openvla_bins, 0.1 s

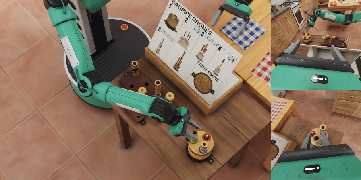R 251 175 1864, 74 48 48, -30 86 -41, 37. L 370 -250 1861, -51 86 7, -70 -46 55, 110. Camera 1952, -5 -44 -89

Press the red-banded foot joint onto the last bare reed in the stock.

119 114 125 127 130 127 102 128 128 128 128 128 128 255
